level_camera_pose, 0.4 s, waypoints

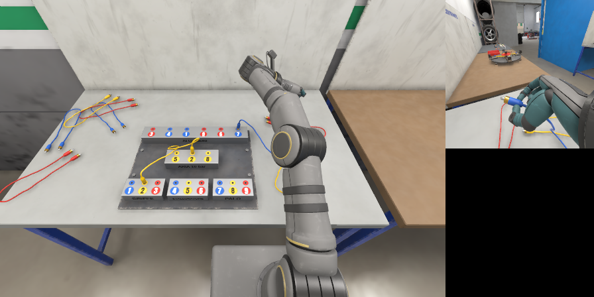R 263 435 624, 48 67 57, 77 0 -64, 4, tips 14 26 91, 15 47 92, 6 38 53. Base. Head 0 50. Camera 651, 0 77 64, 100 0 0
R566609406548567557577500436004t500500500i500500500m500500500 B500500500 E500500

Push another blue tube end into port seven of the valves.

R565609406547567557577500436000t501506498i501495497 B500572500
